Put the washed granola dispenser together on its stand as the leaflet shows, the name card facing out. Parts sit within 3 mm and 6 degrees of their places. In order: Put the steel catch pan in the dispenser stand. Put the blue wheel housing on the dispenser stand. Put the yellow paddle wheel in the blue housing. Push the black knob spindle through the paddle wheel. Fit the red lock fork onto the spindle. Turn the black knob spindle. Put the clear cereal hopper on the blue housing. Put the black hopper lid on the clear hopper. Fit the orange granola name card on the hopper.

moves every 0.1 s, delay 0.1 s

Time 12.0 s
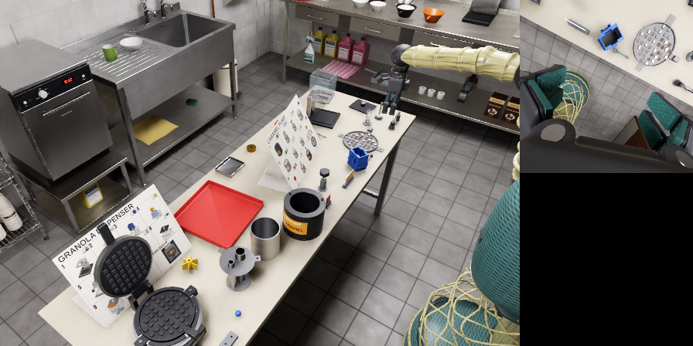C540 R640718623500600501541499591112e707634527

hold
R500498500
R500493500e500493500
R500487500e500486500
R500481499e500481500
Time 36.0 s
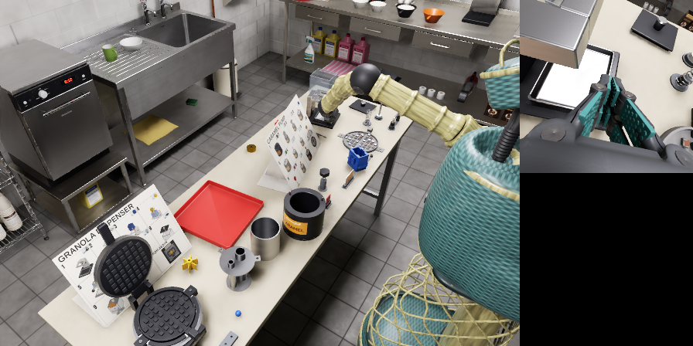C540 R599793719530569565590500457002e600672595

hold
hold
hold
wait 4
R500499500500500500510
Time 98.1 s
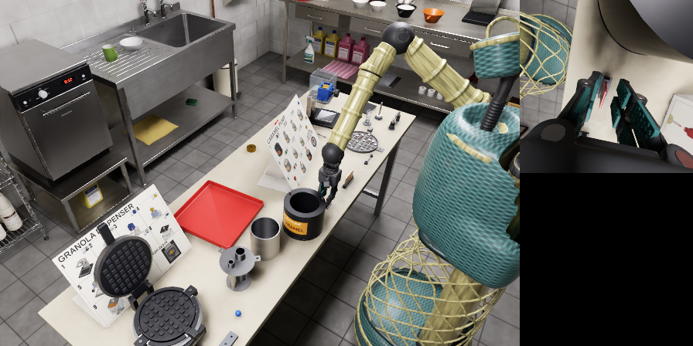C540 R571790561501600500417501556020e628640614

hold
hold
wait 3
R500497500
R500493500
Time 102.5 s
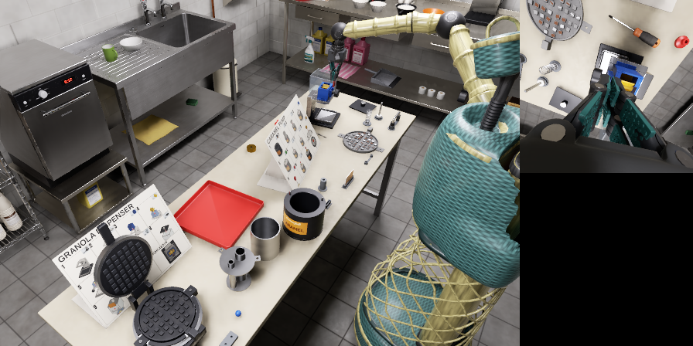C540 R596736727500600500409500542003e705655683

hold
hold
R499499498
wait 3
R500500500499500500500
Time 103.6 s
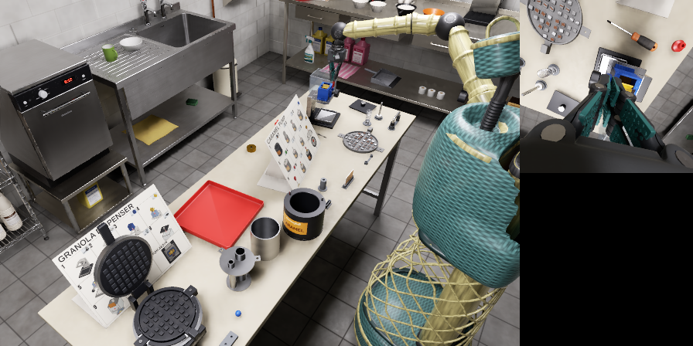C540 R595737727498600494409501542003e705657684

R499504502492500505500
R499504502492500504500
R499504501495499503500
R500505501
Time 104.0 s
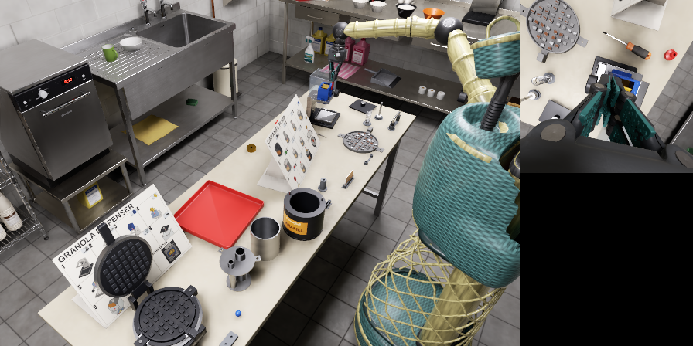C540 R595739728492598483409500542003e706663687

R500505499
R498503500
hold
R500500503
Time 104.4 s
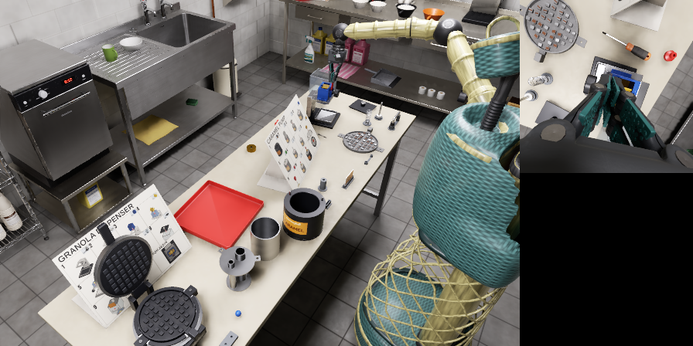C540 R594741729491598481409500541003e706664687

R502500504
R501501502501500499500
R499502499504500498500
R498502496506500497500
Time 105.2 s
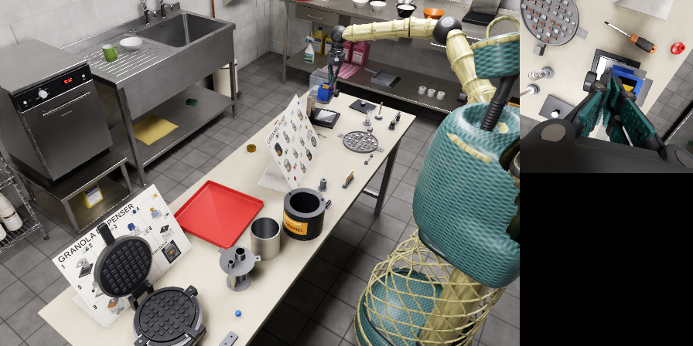C540 R594743729496600492409500541003e704662686

R499503496505500498500
R499503496505500497500
R498504497504500498500
R498505498502500499500
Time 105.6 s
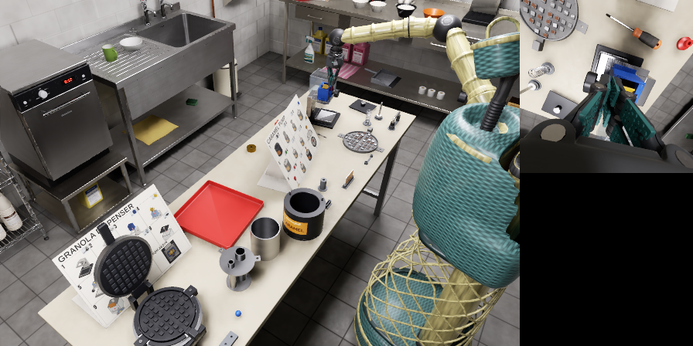C540 R594744727500600499409500541003e703659684

R500506499
R500506499
R500505499
R499505499
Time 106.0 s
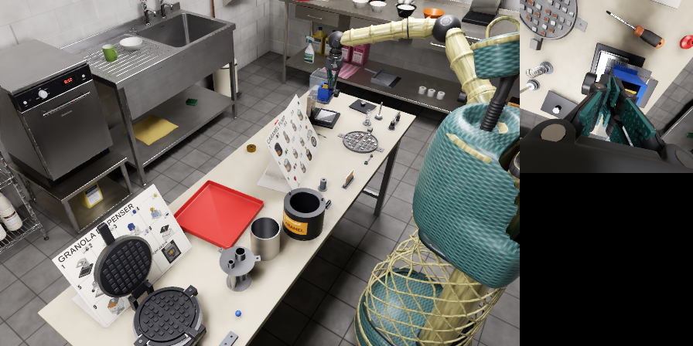C540 R594747727500600500409500542003e702659684

R499505499
R500506499
R500506499
hold
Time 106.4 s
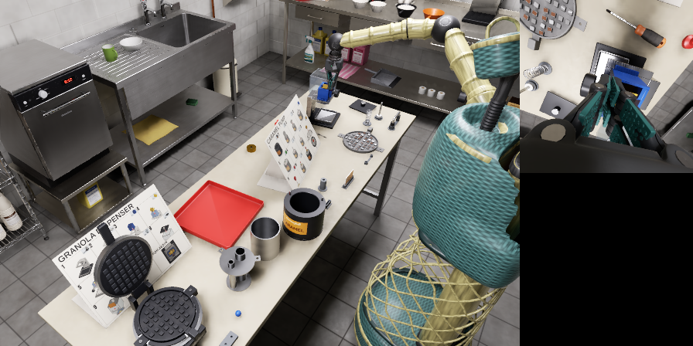C540 R594749727500600501409500542003e701660684

hold
R499500500500500500500
hold
hold
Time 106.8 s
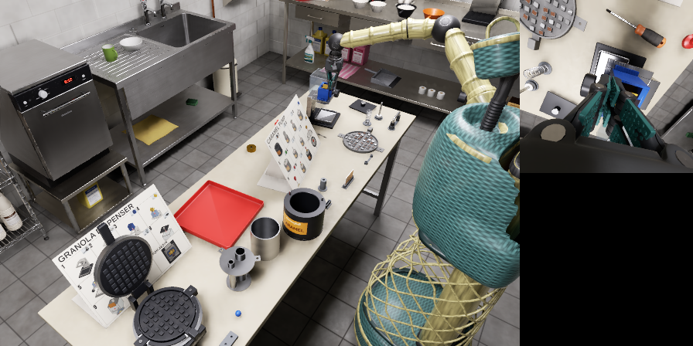C540 R594749727500600501409500542003e701660684

hold
hold
R500501500500500500510
R500501500500500500508
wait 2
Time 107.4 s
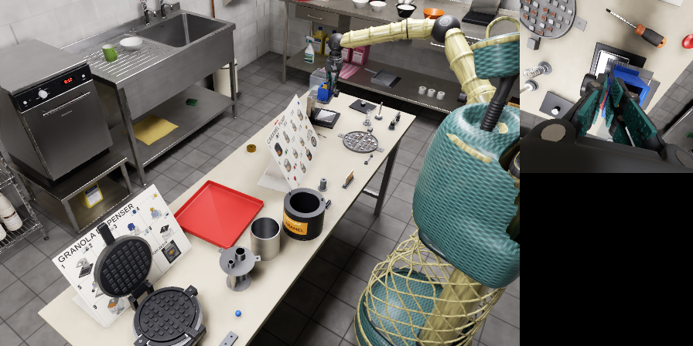C540 R594749727500600501409500542010e701660684

hold
hold
hold
hold
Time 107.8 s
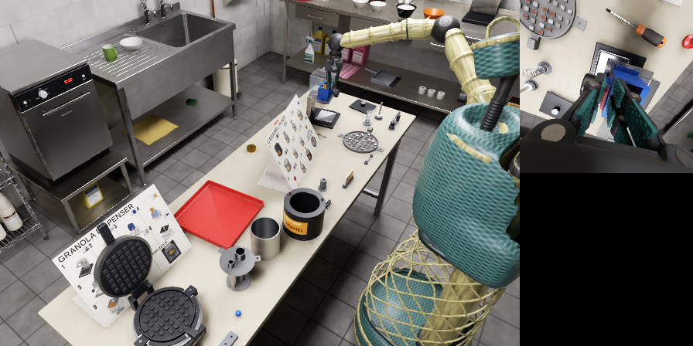C540 R594749727500600501409500542014e701660684

R500498499
R500496499499501500540
R500492499499504500540
R501490499500508501540
R504491498502516502533
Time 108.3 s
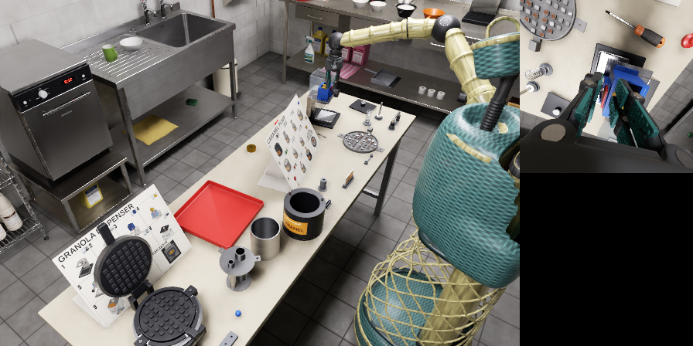C540 R594748727500600500410500543022e702659684

R507495498502524502500
R508499498502530503500e509487495
R508502498502533503500e509487495
R508503498502534503500e506485493
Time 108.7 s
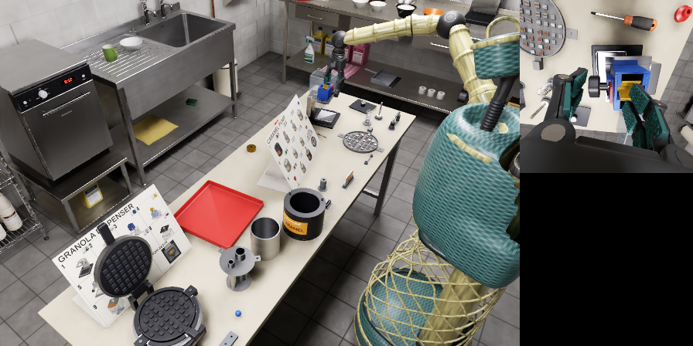C540 R596746727497600503425496566065e705654682

R508502498503535503500e504483491
R508503497503535503500
R509503497503534503500
R509503498502534503500
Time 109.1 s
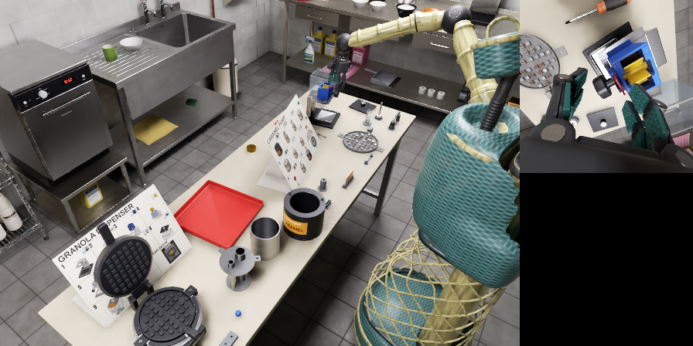C540 R600747726495599510475489596065e707647678

R509503498502534503500e495483487
R508505498502531503500e494486489
R506508498502525502500e491489490
R504513498501517501500e490494494
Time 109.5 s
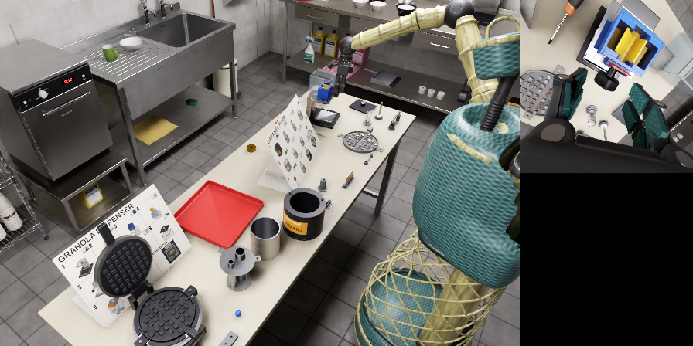C540 R604749726496599515520486597065e705639673

R502518499501509501500e491501499
R501520500500504500500e493505502
R501520500e494507504
R500515499e496506503
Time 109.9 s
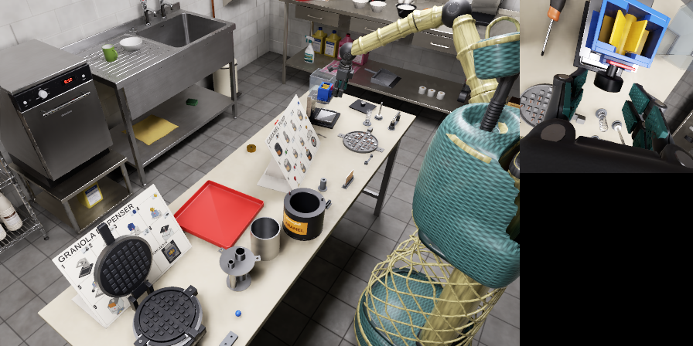C540 R605756725497598517541486590065e701639672

R500509499e497504502
R500504499e499502501
hold
hold
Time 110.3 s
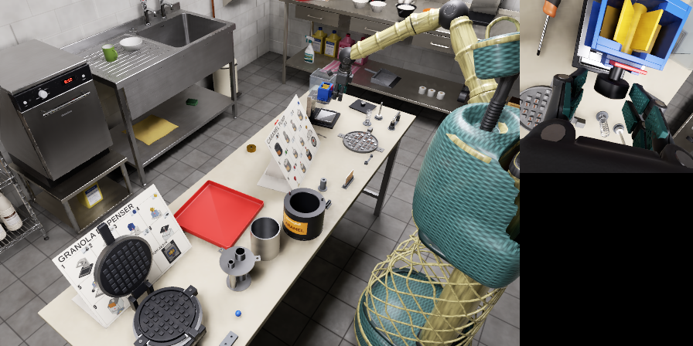C540 R605761725497599517541486590065e700641673

R500499500
R500499501501500500470
hold
R500500500500500500500
hold
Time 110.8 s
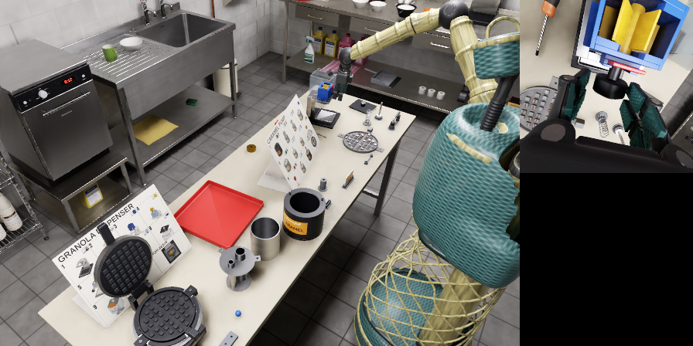C540 R605761725497598518541485590047e699641673

R500500500499500501500
R500500500494500503500
R500499500488500505500
R500499500485500507500
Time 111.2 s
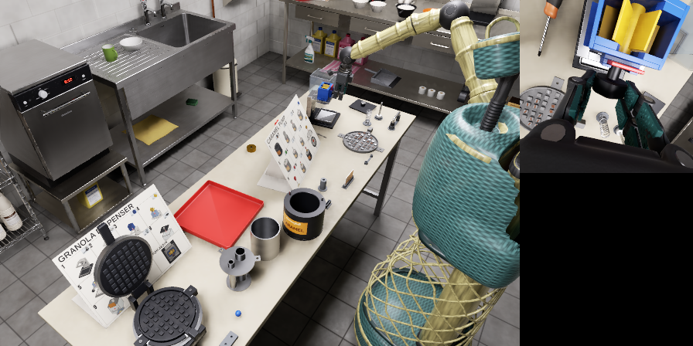C540 R606761725496599514542489590043e702642675

R500499501484500508500
R501499501485500508500
R501499500487500507500
R500499500492500504500
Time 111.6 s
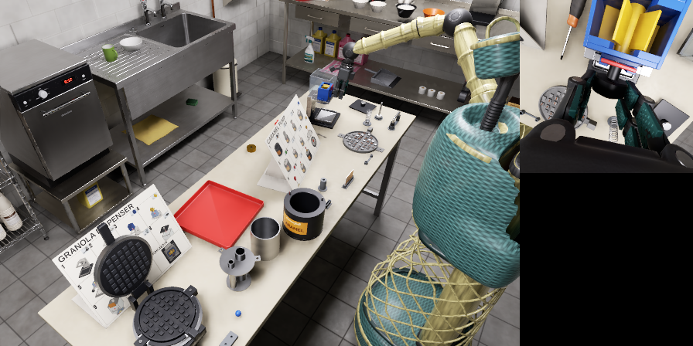C540 R606761726487599494542511590043e712654683

R499500500498500501500
R498500498506500497500e494492496
R499500498512500494500
R499500498513500494500
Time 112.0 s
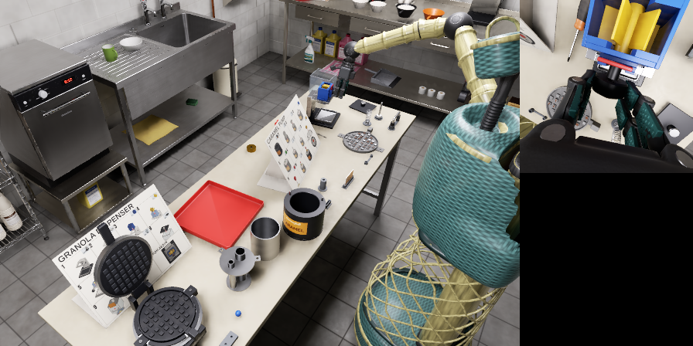C540 R606761726483598488541518589043e714656685

R499500499511500495500
R500500500507500497500
hold
R500500500
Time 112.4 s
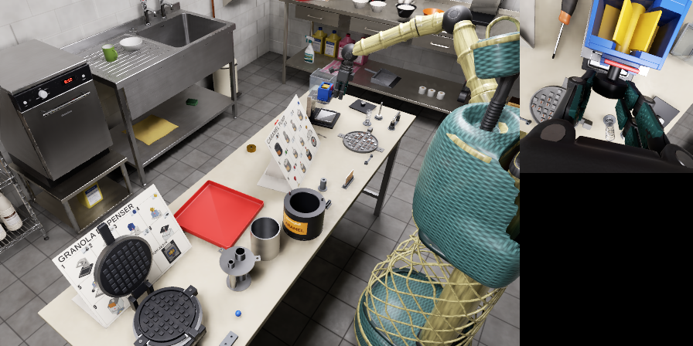C540 R606761726490599503542501591043e708648679

hold
R500500499501500499500
R499500499506500496500
R499499499511500494500
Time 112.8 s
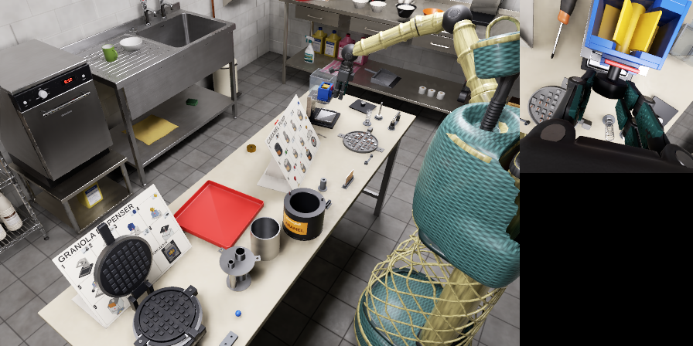C540 R606761726491599504542500591043e707647679

R499499498512500494500
R499499498510500495500
R499500499506500497500
hold
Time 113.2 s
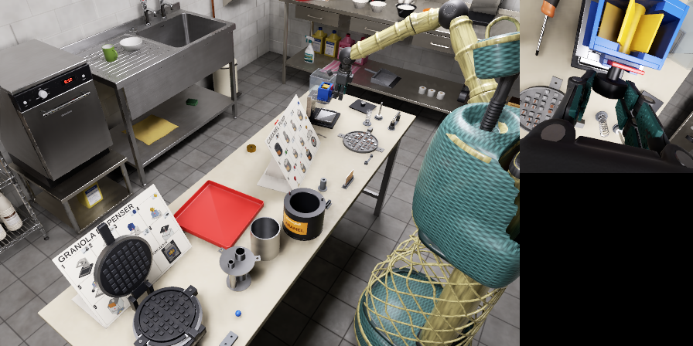C540 R606761726498598519542483589043e698639672

R500500500497499502500
R500500500492499504500
R500500500491500504500
R500501500493500504500e516514512
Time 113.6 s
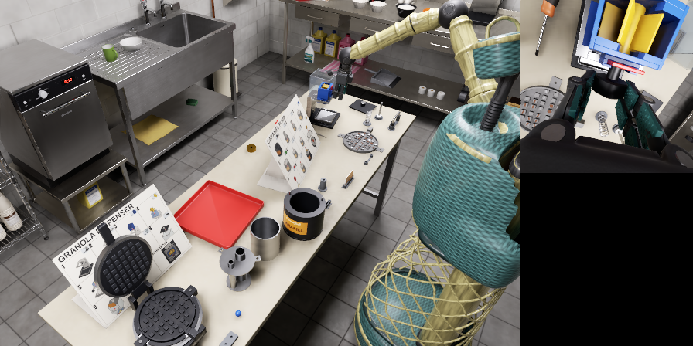C540 R606761726497599516541487590043e700641674

hold
hold
hold
R499500499506500497500
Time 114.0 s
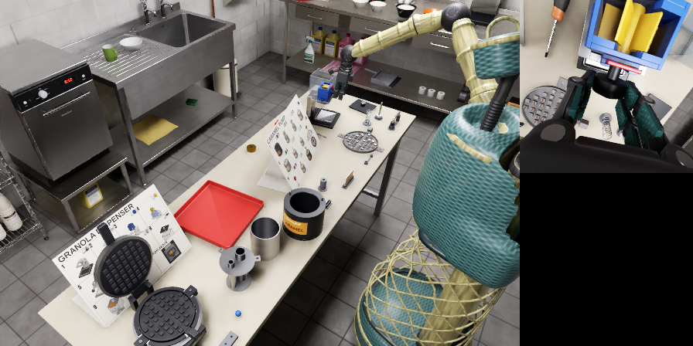C540 R606761726493599509542494591043e704645677

R499500498512500494500
R498500498514500492500e468478477
R498500498513500493500
R499500499508499496500
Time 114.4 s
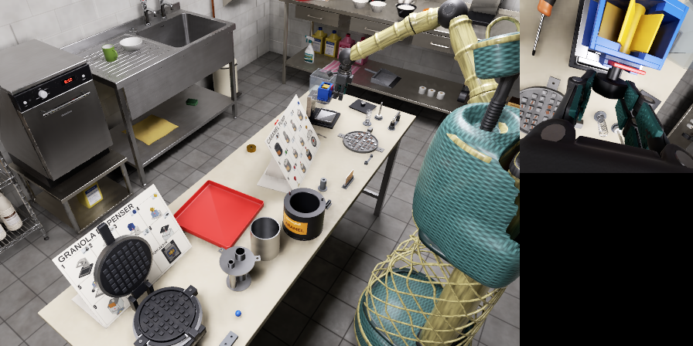C540 R606761725500597523542479588043e696638670

R500500499503499498500
hold
hold
hold
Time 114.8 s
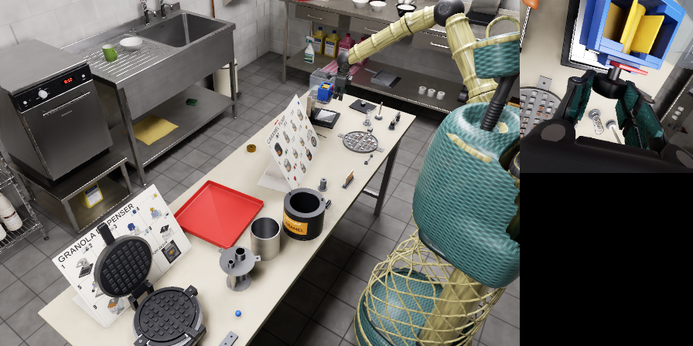C540 R606761726503595531541471587043e691635666

R499500499494499503500
R499500500488499506500
R501501501486499506500
R500501500489499505500
